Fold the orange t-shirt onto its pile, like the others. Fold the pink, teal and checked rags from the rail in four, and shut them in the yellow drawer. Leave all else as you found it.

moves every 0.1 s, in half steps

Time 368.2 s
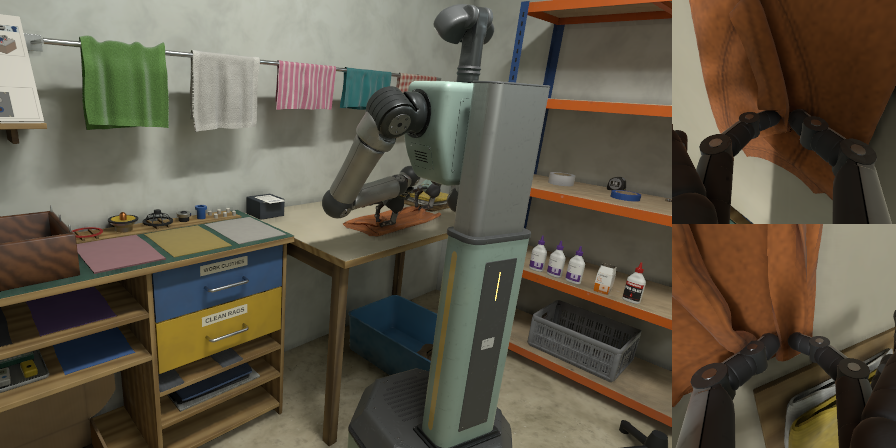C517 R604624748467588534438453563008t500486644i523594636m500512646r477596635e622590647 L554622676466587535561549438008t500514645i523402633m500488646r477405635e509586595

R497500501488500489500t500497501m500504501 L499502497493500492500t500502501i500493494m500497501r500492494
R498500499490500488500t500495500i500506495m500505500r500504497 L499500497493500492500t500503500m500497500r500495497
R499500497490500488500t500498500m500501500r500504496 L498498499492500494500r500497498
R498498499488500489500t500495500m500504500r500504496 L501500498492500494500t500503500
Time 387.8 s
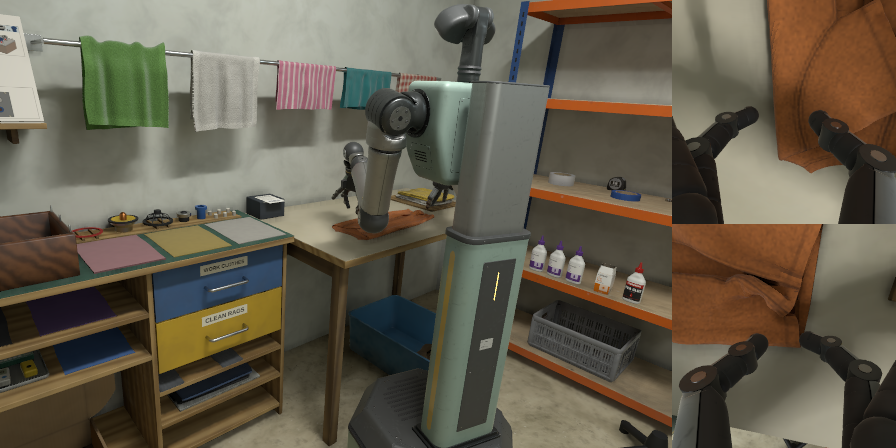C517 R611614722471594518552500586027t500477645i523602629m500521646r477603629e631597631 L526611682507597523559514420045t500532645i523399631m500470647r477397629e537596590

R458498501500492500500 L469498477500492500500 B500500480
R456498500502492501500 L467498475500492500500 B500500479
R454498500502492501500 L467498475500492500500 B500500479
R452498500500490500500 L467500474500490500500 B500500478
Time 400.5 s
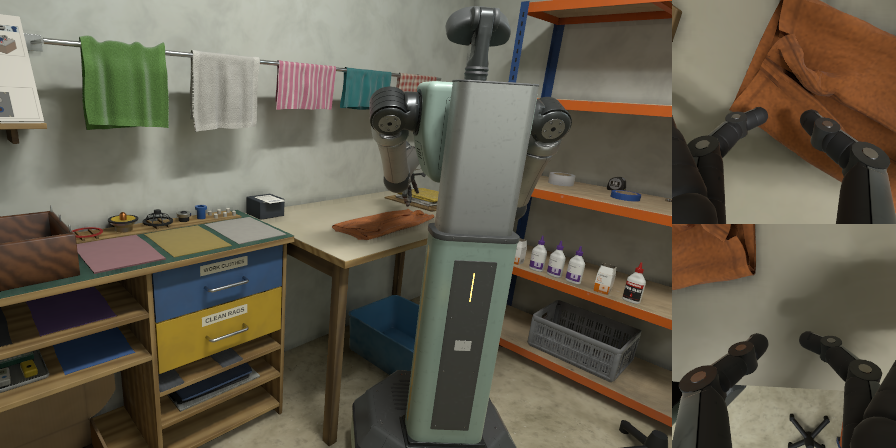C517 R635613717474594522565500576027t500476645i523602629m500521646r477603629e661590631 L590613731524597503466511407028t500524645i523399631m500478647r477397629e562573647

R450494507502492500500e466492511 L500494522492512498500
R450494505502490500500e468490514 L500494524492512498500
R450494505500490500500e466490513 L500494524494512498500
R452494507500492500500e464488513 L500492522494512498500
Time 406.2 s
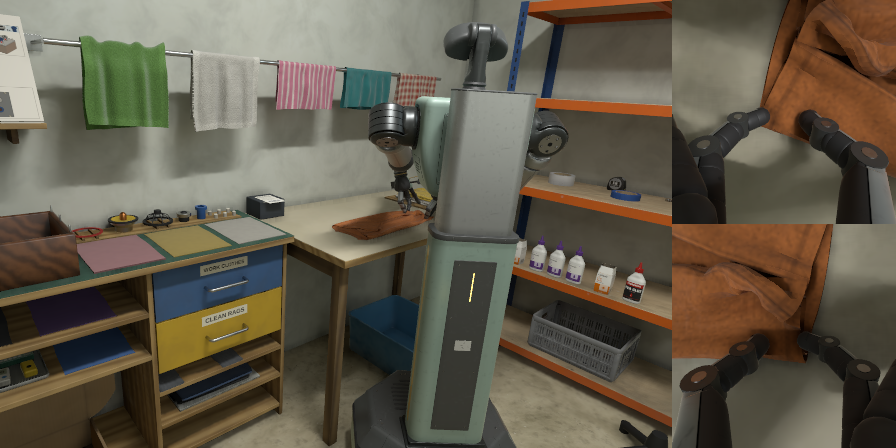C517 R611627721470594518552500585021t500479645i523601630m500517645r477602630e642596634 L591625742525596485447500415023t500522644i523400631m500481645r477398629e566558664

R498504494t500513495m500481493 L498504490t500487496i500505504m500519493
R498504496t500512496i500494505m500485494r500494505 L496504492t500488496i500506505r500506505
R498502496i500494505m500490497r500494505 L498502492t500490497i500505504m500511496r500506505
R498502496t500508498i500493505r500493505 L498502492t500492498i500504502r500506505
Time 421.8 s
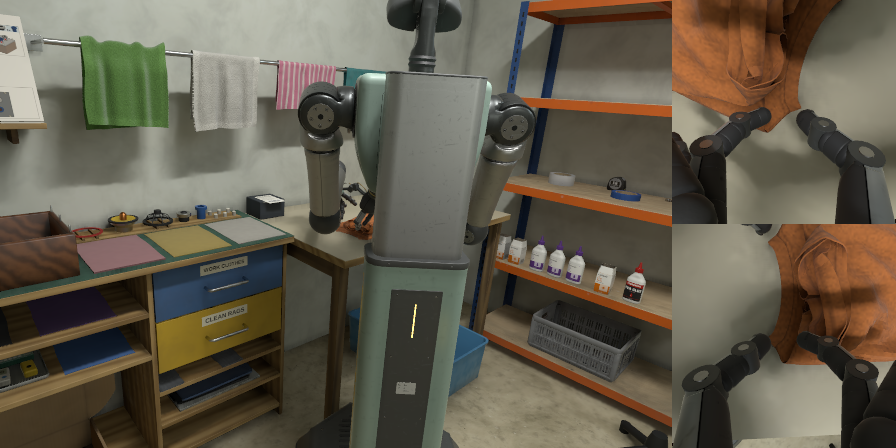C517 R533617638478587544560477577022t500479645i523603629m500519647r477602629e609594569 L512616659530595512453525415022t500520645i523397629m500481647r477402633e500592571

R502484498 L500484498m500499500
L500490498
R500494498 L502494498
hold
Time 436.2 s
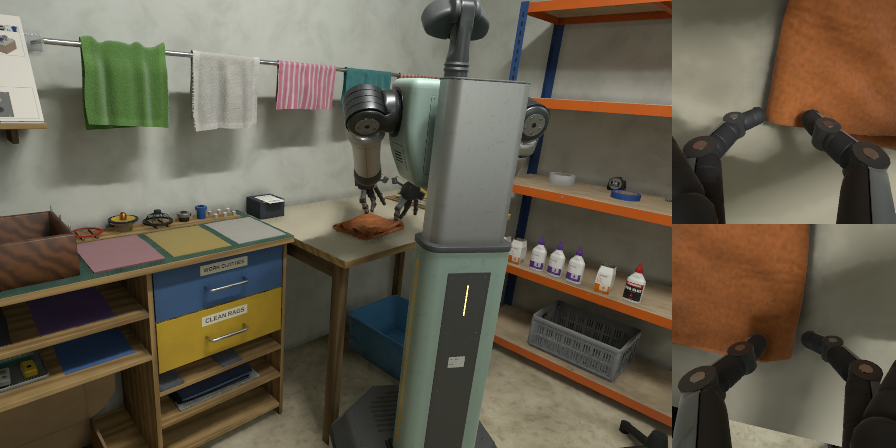C517 R572619680471595511554507584030t500476645i523603629m500523647r477602629e626594605 L545618705516597482448493415031t500525645i523397629m500476646r477397629e533564625

hold
hold
hold
hold
R504500501 L502502500
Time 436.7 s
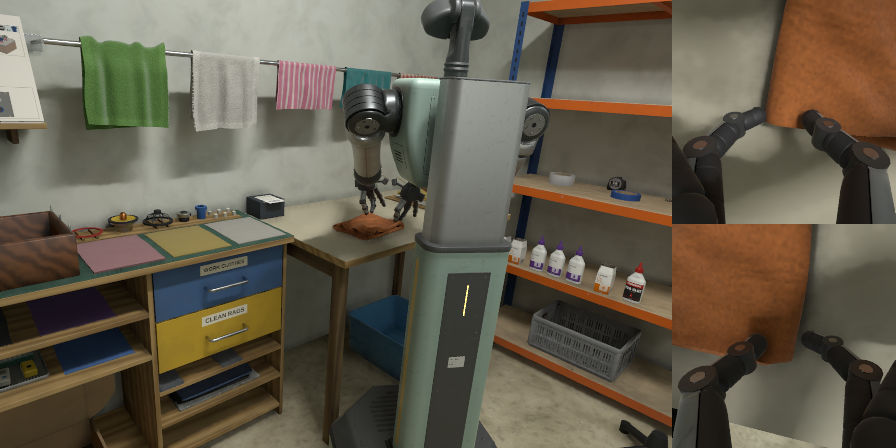C517 R572620680470595510554508584030t500476645i523603629m500523647r477602629e625594605 L545619705515597482448492415031t500525645i523397629m500476646r477397629e533564625

R506504503 L504506503498500500500
R504508503 L504508501
R502510500 L502510498498500500500
R502512498498500502500 L500510498
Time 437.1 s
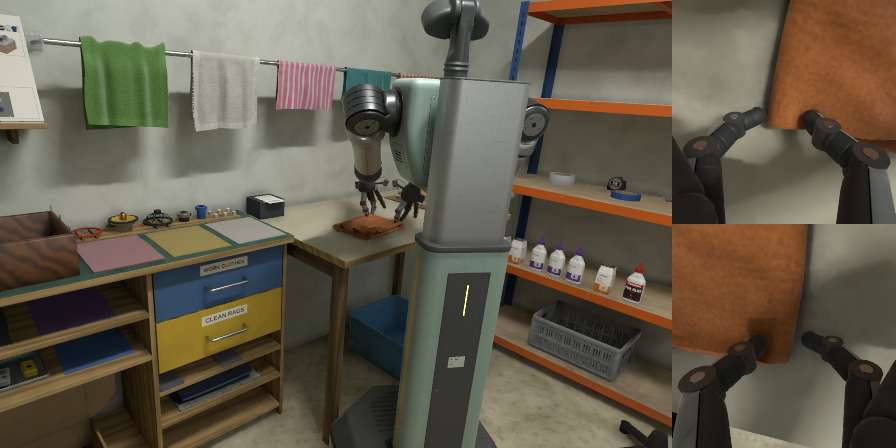C517 R573622681470595510554508584030t500476645i523603629m500523647r477602629e624594604 L545621705515597480448491415031t500525645i523397629m500476646r477397629e533562627

R500510498 L500510498500500502500
R500508500 L500508498
R500506500 L500506498
R500504498
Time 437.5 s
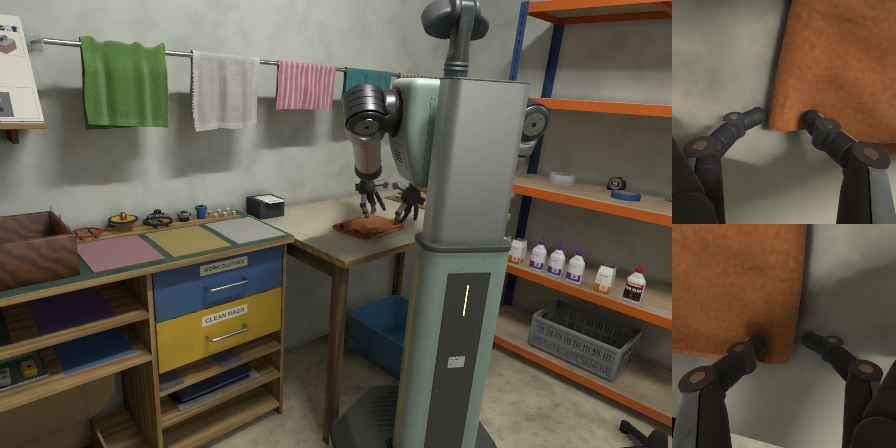C517 R573624681469595509553510584030t500476645i523603629m500523647r477602629e622594603 L545623706514597480448490415031t500525645i523397629m500476646r477397629e533561627

hold
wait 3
Lt500500499
L499500496
hold
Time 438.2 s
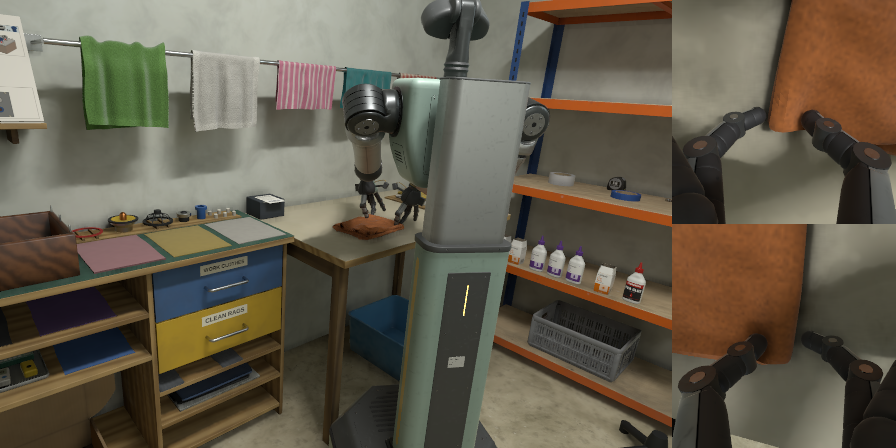C517 R573624681469595509554510584030t500476645i523603629m500523647r477602629e622595603 L545624706514597480448490415031t500525645i523397629m500476646r477397629e533561627

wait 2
Rt500499499 L501500496
R498502498 L501502496t500501501
R498504500 L501504496
R498506500 L501506496
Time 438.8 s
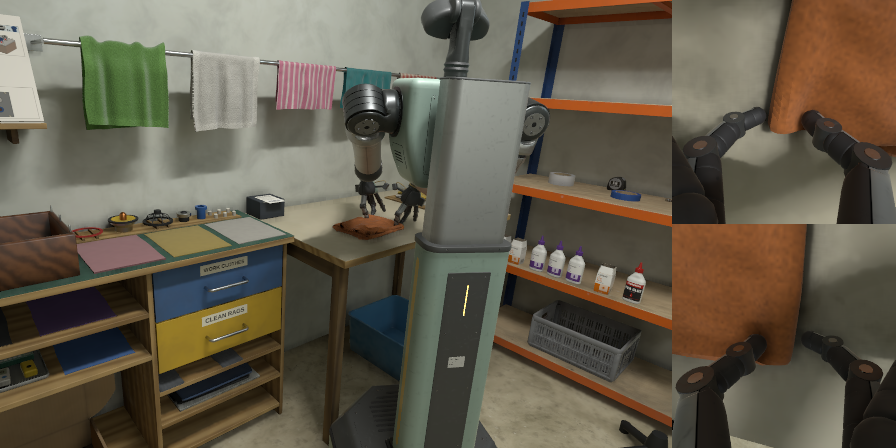C517 R573625681469595509554510584030t500475644i523603629m500523647r477602629e622594602 L546624705514597480448490415032t500525645i523397629m500476646r477397629e533562627

R498504500 L501506494
R498504498
R498506498t500500501
R498506500 L501504496
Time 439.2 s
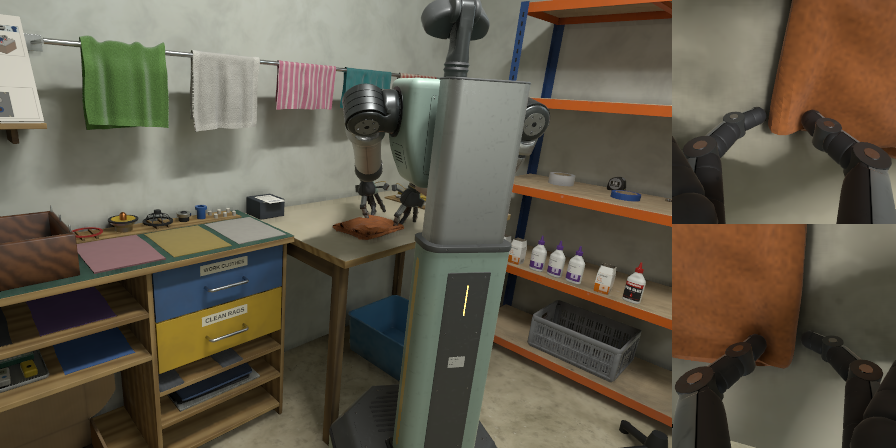C517 R573626681469595509554510584030t500475644i523603629m500523647r477602629e620594602 L546625705514597480448490415031t500525645i523397629m500476646r477397629e534562627

R498506500
Rt500500501 L501506496t500500501
R498504498
hold
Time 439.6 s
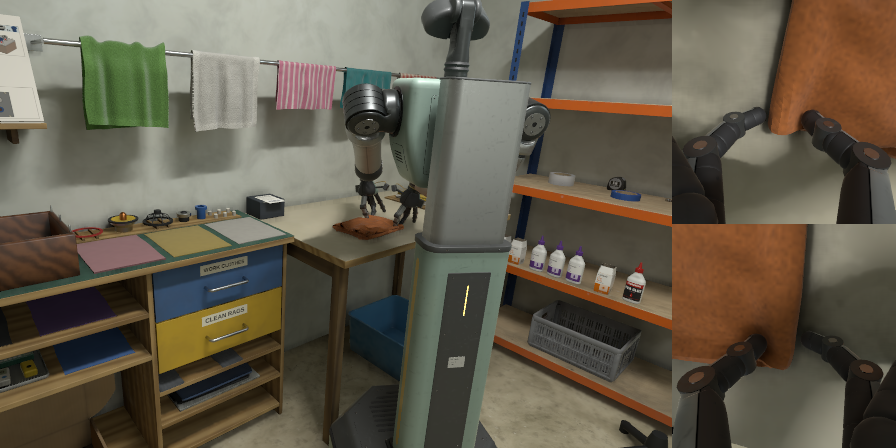C517 R572626681469595509553510584030t500476645i523603629m500523647r477602629e620594602 L546625705514597480448490415031t500525645i523397629m500476646r477397629e534561627

hold
Rt500501500m500498499 Lt500498500m500503500
R498504498t500505499i500498502m500492498r500498502 L501506494t500496499i500501501m500506499r500501501
Rt500510497i500494505m500485495r500496503 Lt500498500i500501500m500501500r500499500
R498504498t500515495m500479492r500494505 L499504496t500497499m500503499r500500501
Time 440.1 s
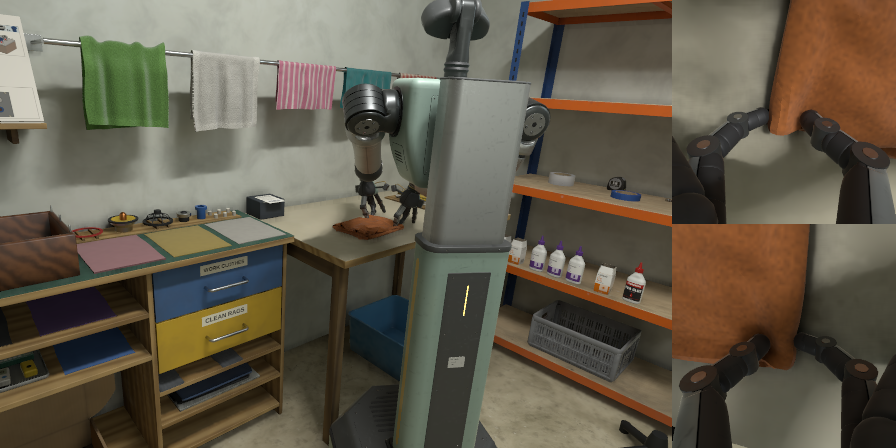C517 R572627681469595508553510584015t500480644i523599632m500513644r477600631e620594602 L546625705514597480448490415026t500523645i523399630m500479646r477397629e534562627

Rt500499501i500502498m500503502r500502499 L501504496t500492498i500504503m500511497r500504503
R500504498t500499501i500504497m500504503r500503498 L501506496t500486496m500519493r500506505
R500506498t500503500i500499501m500498501r500498502 Lt500485495i500505504m500519492r500506505
R498506498i500494505r500493505 Lt500487496i500506505m500514495r500506505
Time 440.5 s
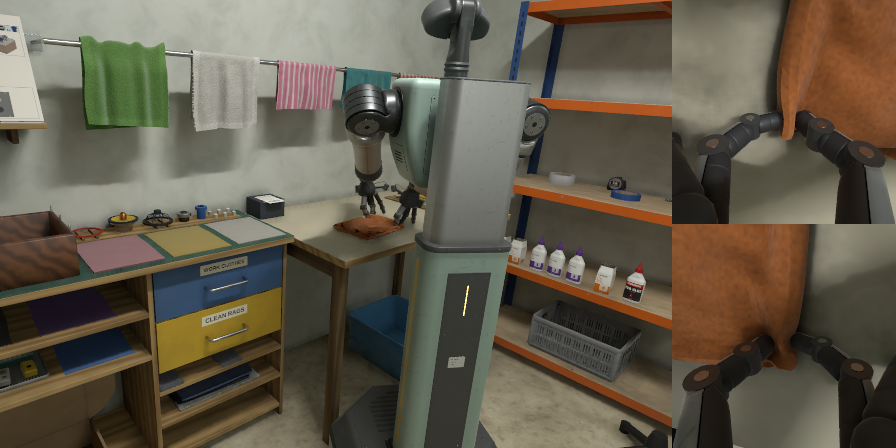C517 R572627681469595509553510584011t500483643i523600632m500512645r477599633e620594601 L546625705514597479448490415007t500517643i523403633m500492641r477403634e533562627

Rt500502500m500495499r500493506 Lt500492498i500506505m500505499r500506505
Ri500494505m500499500 Lt500495499i500507504m500501501r500507505
Rt500501501i500497502m500501501 L501506496t500493498i500507504m500504499
Rt500500501i500502498m500504501r500502499 L499506496t500493499i500507504m500503500
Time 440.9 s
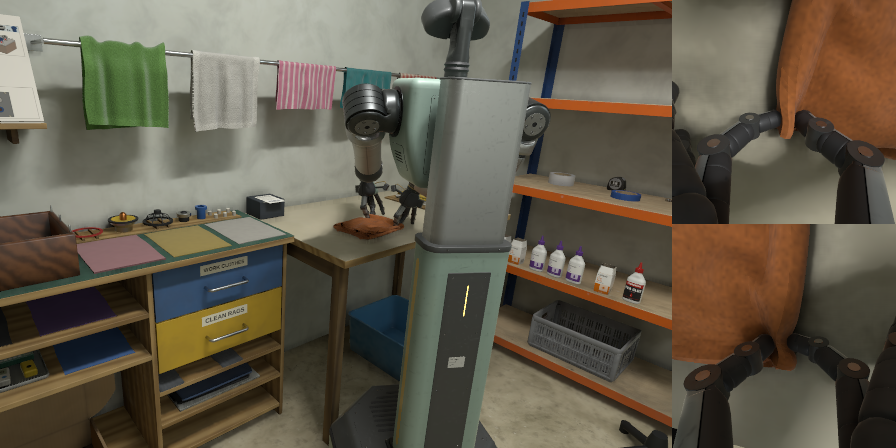C517 R572627681469595509553509584010t500483644i523593637m500510645r477596635e620594602 L546625705514597480448490415009t500517643i523411638m500491643r477408637e534562627

R499506496t500501500i500507494m500498500r500506495 Lt500489497m500510496r500506504
Rt500506498i500507495m500490496r500503498 L499506494t500487496i500504503m500513495r500507504
Rt500509497i500502498m500483493r500498501 Li500505503m500514494
Ri500496503m500487495r500494505 Lt500489496i500505503m500511495r500506504
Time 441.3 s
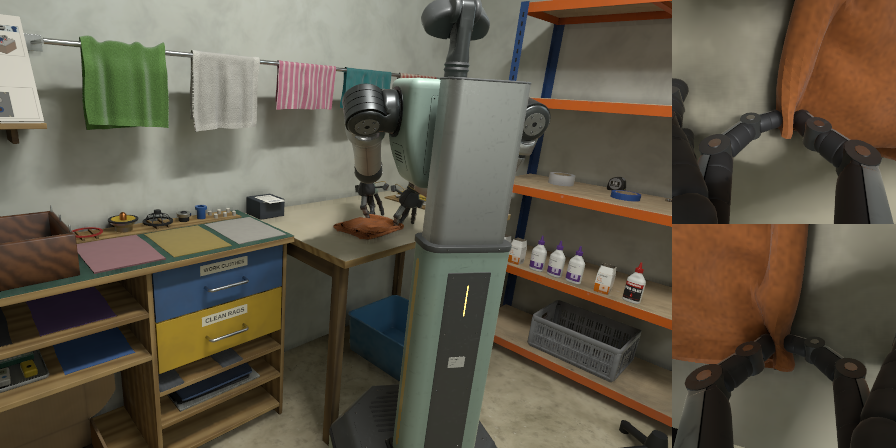C517 R572627681469595509553510584004t500485643i523597634m500506643r477598633e620594601 L545625704515597480448491415006t500516644i523415642m500492643r477410639e533563626

Rt500510497i500494505m500486494r500494505 Lt500487495i500506503m500513494r500507504
R500506498t500511496i500493505m500486493r500494505 L499506496i500505503m500514494
R498506498m500485493r500493505 L497506493r500505503
R499506496i500498502 Lt500487495r500506503
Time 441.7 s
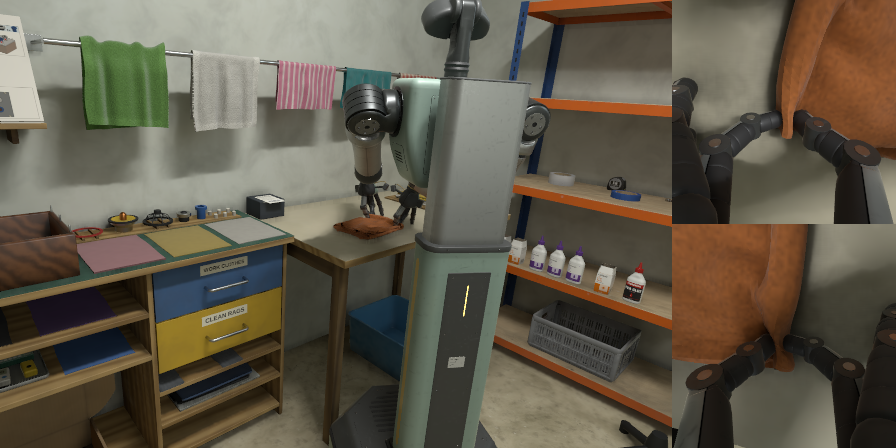C517 R571627681469595509553509584003t500485643i523588641m500505643r477595636e620594601 L545624704515597481448491415006t500515644i523421645m500492643r477412640e533563626

R499506496t500511496r500494504 L497508493
L497508493
R499506496i500500499 L498506491t500487495r500507504
Rt500512496i500498501
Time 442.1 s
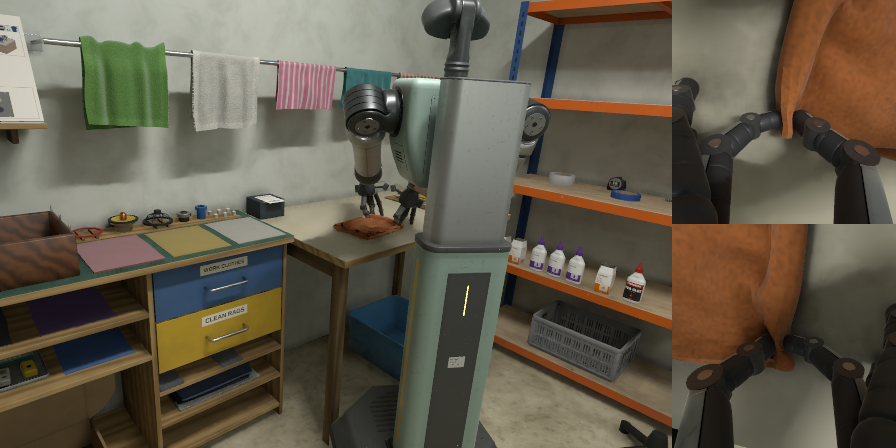C517 R571626681470595510554508584003t500485643i523588640m500506644r477591638e621595601 L545624704515597481448491415005t500514644i523422645m500492643r477413641e533564625

Ri500496502 Lr500507504
R499506494i500494503 L497508493m500515493
Rm500484492
Ri500495502 L497506493
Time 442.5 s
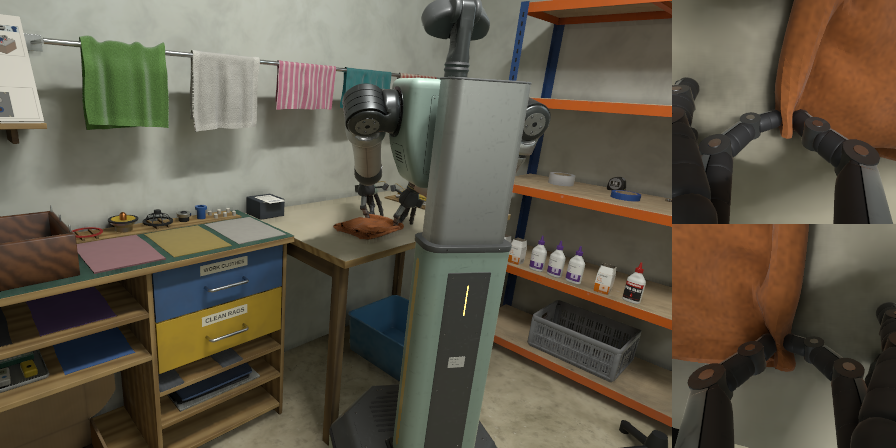C517 R571626680470595510553508584003t500486643i523581643m500506644r477591639e621595601 L545624704515597481448491415005t500514644i523422645m500491643r477414641e533564625

Ri500496502
Ri500496502
hold
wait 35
R499500496502500500500 L495502493498498500500
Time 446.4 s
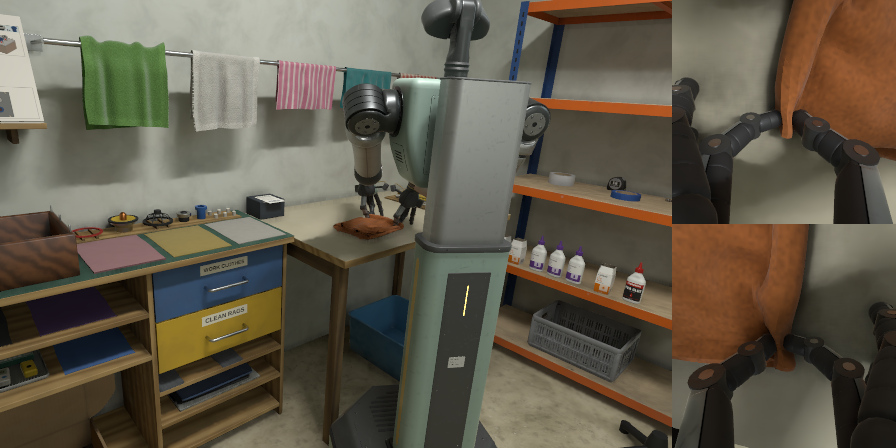C517 R571626680470595510553508584002t500486643i523578645m500506644r477591639e621595601 L545624704515597481448491415005t500514644i523422645m500491643r477414641e533565625

R499492496507498497500 L494494491500494500500
R498484498511496494500m500483492 L492486488504492499500
R498476498516496493500t500512495 L492478488506492499500r500504502
R498472498518496491500t500508497m500489495r500503498 L492472490507490497500
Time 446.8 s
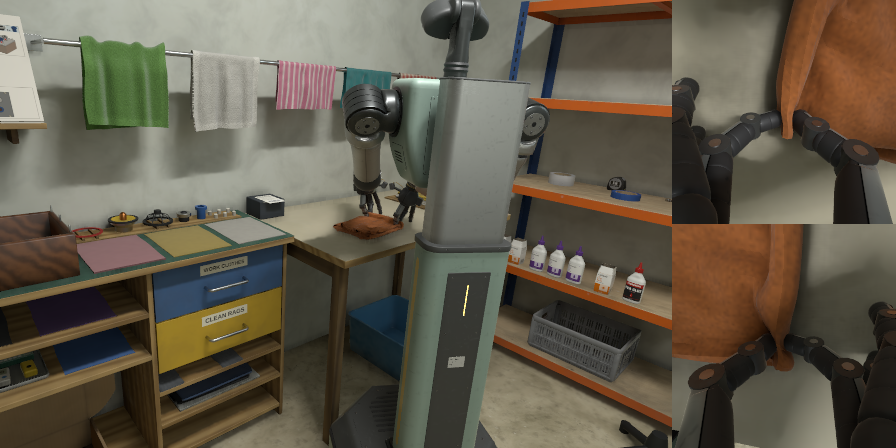C517 R571624680473595515552501586002t500486644i523578645m500506644r477585642e626595602 L544623703516597484452494413005t500514644i523422645m500492643r477419644e532569621

R498472498518496491500t500504499i500499500m500494498 L493472493507490497500t500492497m500509497r500502501
R498472500518496491500 L493474493507492497500t500495499i500501500m500504500
R498472500518496491500 L495472495508492500500m500504499
R498472500518496491500t500505498i500501500 L495472495508490500500m500505498
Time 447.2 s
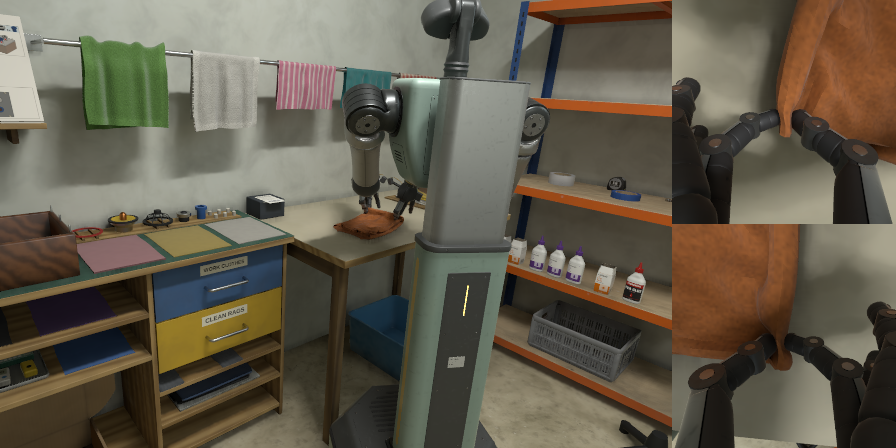C517 R571618681479594528549486586003t500485644i523577645m500506645r477585643e635595607 L543617702519598490458499409006t500514644i523423646m500490645r477421645e532573618

R498472500518496491500 L495472495507490497500t500494498m500507498
R498470500518496491500t500506498 L497474495507492497500e506510489
R498472500518496491500 L497474495507492497500i500499500e506508489
R498472500518496491500 L499472496509490498500
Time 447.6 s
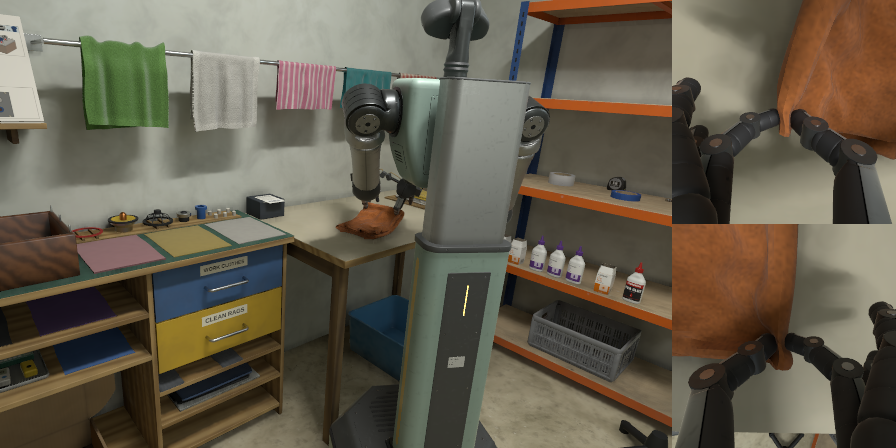C517 R571612681485590541544469584003t500486644i523578645m500507645r477585643e645591616 L542610701521598498465506407006t500513644i523423645m500490645r477421645e532576615

R498472502518494493500m500493497 L498472498509490498500t500494498
R500472502518492493500 L500474500511488498500
R501472504518492493500 L500474500510488500500
R502472511517492495500 L498474500510488500500m500508497
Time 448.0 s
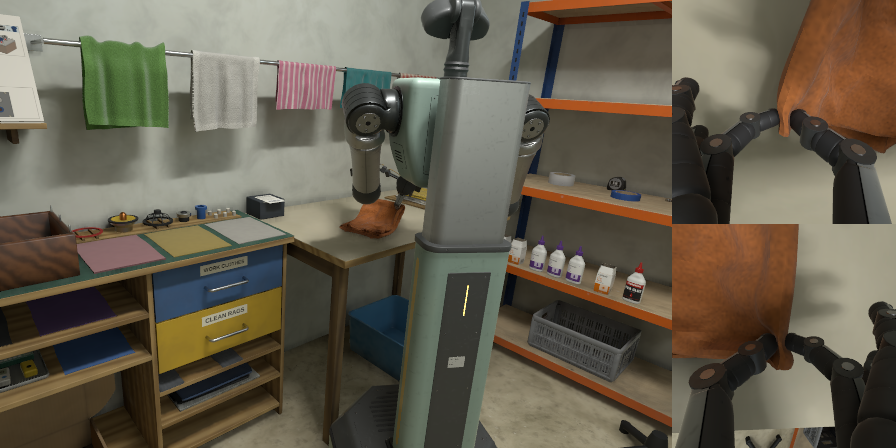C517 R571606683488584552538455581003t500486644i523578645m500507645r477585642e653585624 L541605701522597507473513405005t500513644i523422645m500490646r477421645e532578612

R501472515517490495500 L497472504513486498500
R503474515517490495500 L499472504513486498500t500494498
R504472519519490496500 L499472504511486498500
R506472522520490494500 L497472506513486498500
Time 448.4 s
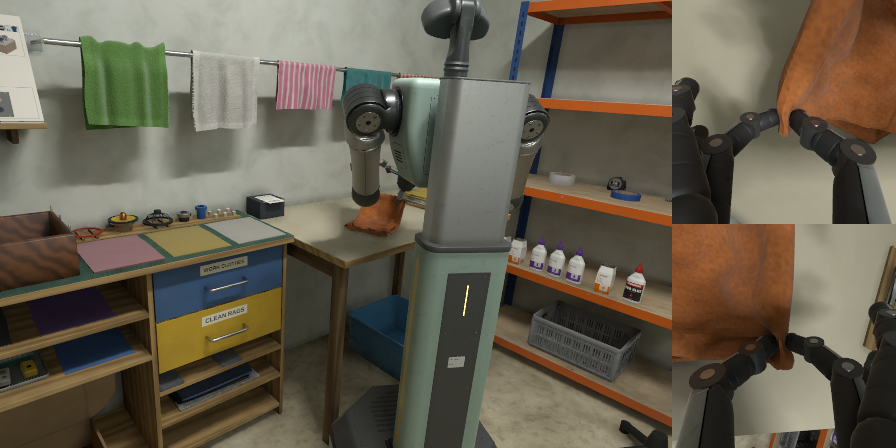C517 R572601687487577562530443577003t500486644i523578645m500507645r477585642e658580629 L541599703522596518483522404005t500513644i523422645m500490646r477421645e532580610

R506472523518492493500 L497472507513488498500
R506472523517492495500 L498472508513488498500
R505474525517490495500 L498472508513486498500
R505472525519490496500 L497472507513486498500
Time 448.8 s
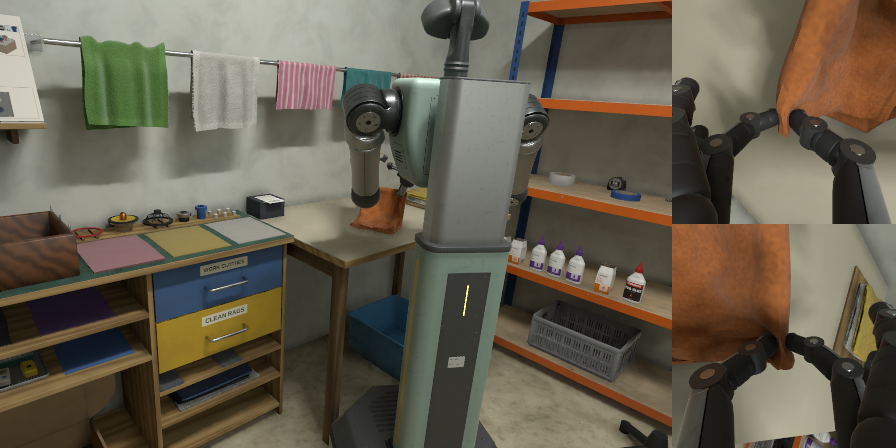C517 R573596692486570570524434571003t500486644i523578645m500507645r477585642e662577632 L541594705521594528492530405005t500513644i523422645m500490646r477421645e531581609

R505472525519492496500 L497470507513486498500
R505472525518490493500 L498472510512486500500
R503472525517490495500 L498472510512488500500
R503470525515488499500 L498470508514490501500
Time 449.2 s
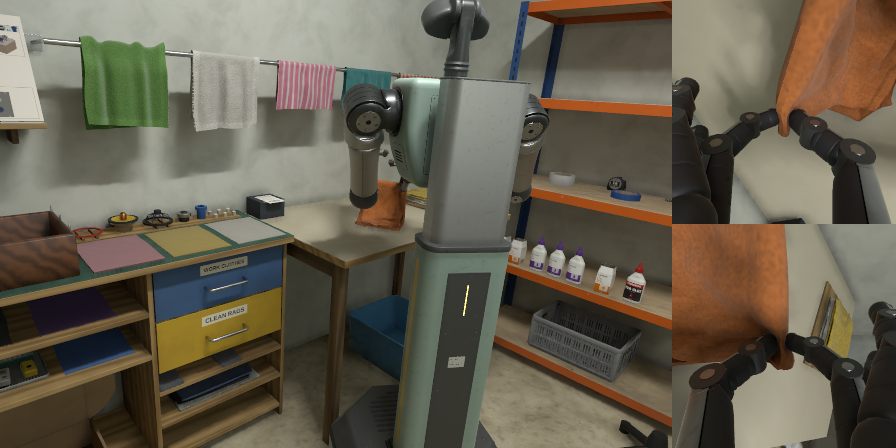C517 R574590699483561577516424563003t500486644i523578645m500507645r477585642e665574633 L540588707518591538502538408005t500513644i523422645m500490646r477421645e530581609

R503470525512484500500 L498470508518492501500
R505472527512482500500t500506498m500491496 L498470508520492502500
R507472530512484500500t500507497m500489495 L498470510520492502500
R508472532512484500500t500509497m500487494 L500470512520494502500
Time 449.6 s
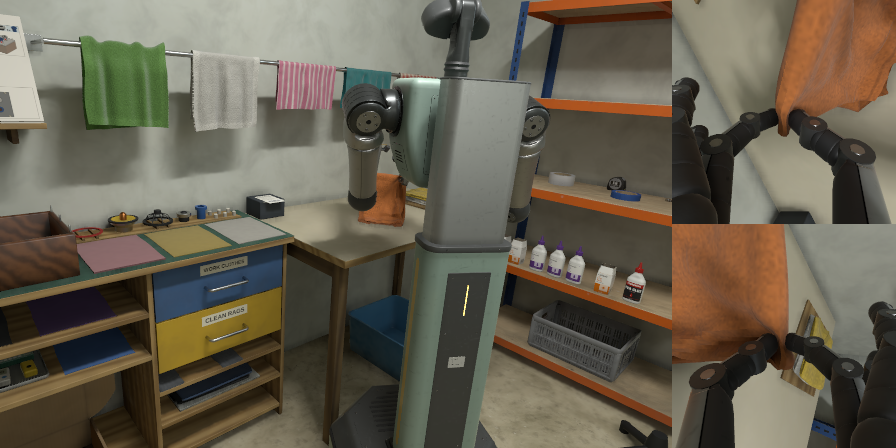C517 R574583706472553580508418557003t500486644i523578645m500507645r477585642e657589614 L540581710514584552508552415005t500512644i523422645m500490646r477421645e528583607

R508472534512484500500t500505499m500492497 L500472512520494502500
R506472534512484500500 L500470512520492502500
R503470535512484500500 L500470512520492504500t500494498
R503470535512484500500t500506498 L499470514520492504500
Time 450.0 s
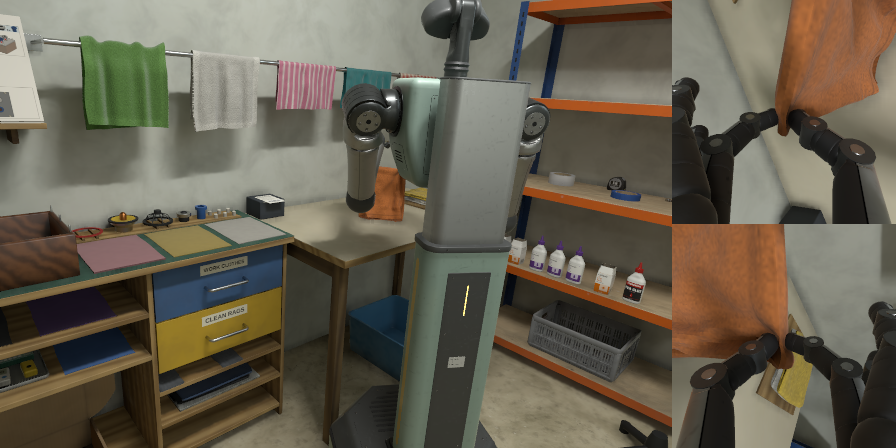C517 R575577713463547580502414551003t500486645i523578645m500507646r477585642e643595604 L540575713510577563511562423005t500512644i523422645m500490646r477421645e527584606

R501470535512482500500m500491496 L501470516520492502500
R501470535512482500500 L501470516520492502500
R501470535510482500500 L501470516520492504500
R501468537510484500500 L501468516520494502500
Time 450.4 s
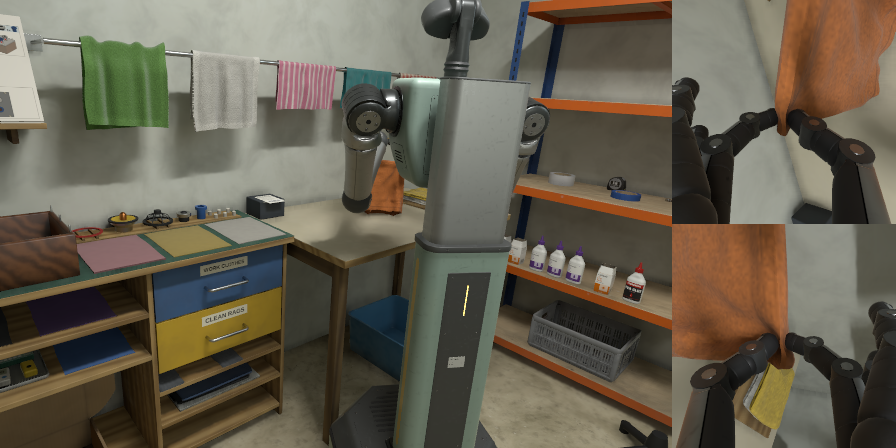C517 R575571721453540579496410543003t500486645i523578645m500507646r477586642e634594609 L540569718504567574514573433005t500512644i523422645m500490646r477421645e524584606

R499468536510486500500 L501468518520496502500
R499468536508490500500 L501470518520498502500m500509496
R499466538507496497500 L500470520520502500500
R498468540505500497500 L500472520520504500500
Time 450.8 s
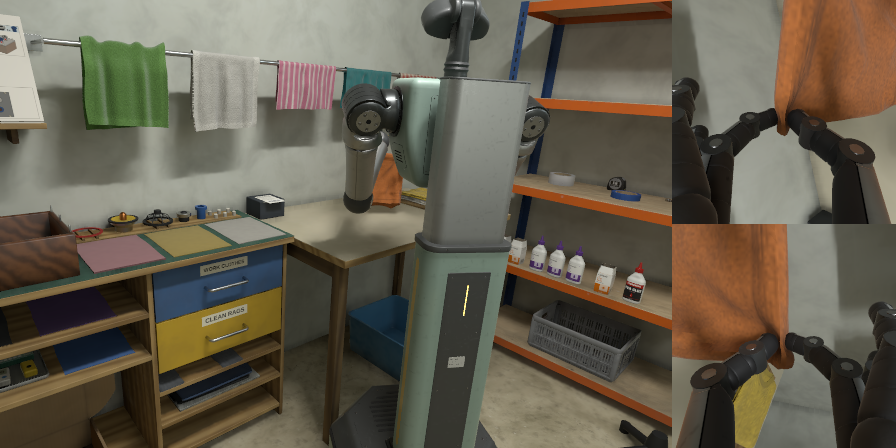C517 R575564731446535577492407537003t500486645i523578645m500507646r477586642e633589618 L540562723502554584515583446005t500512644i523422645m500490646r477421645e527584605

R498468540505500497500 L502470523522504500500
R496468540506500499500 L501470527522502500500e521500498
R496468540506500499500 L501470527520502502500e502498502
R496470540505500497500 L499472526520504502500t500494498m500510496e493498505
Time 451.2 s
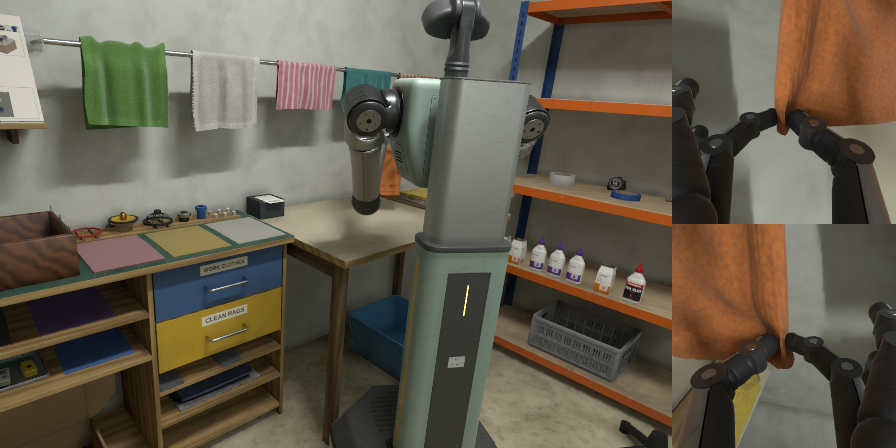C517 R574557741447533578491406533003t500486645i523578645m500507646r477586642e632584627 L540555729504541591513590459005t500512644i523422645m500490646r477421645e532585604

R496472534505498497500 L502474523518504499500m500509496e491498504
R497478526 L501480516515502499500m500510496e495498505
R498482520502500498500 L500484512510502500500m500509496
R500488508 L501490504
